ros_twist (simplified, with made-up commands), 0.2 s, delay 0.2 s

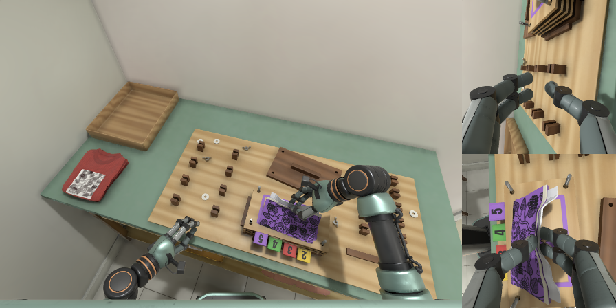R 398 -196 986, 11 46 -88, 95 -31 -5, 0, tips 0 -9 145, 12 7 146, -12 6 146. L 347 117 946, 73 -57 -38, -41 8 -91, 14, tips 0 16 146, 12 -16 147, -12 -15 146. Base. Head 0 54. Camera 125 -1 1641, 58 0 -81, 0 -100 0

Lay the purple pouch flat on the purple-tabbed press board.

right_twist: {linear: {x: 0.077, y: -0.023, z: -0.103}, angular: {x: 0.15, y: 0.45, z: 0.00}}
right_gripper: {position: 0.000}
right_thumb: {thumb_x: 0.000, thumb_y: 0.000, thumb_z: 0.000}
right_index: {index_x: 0.000, index_y: 0.000, index_z: 0.000}
right_middle: {middle_x: 0.000, middle_y: 0.000, middle_z: 0.000}
left_twist: {linear: {x: 0.000, y: 0.000, z: 0.000}, angular: {x: 0.00, y: 0.00, z: 0.00}}
left_gripper: {position: 0.014}
left_thumb: {thumb_x: 0.000, thumb_y: 0.000, thumb_z: 0.000}
left_index: {index_x: 0.000, index_y: 0.000, index_z: 0.000}
left_middle: {middle_x: 0.000, middle_y: 0.000, middle_z: 0.000}
cmd_vel: {linear: {x: 0.000, y: 0.000}, angular: {z: 0.00}}
head: {pan: 0.00, tilt: 0.00}
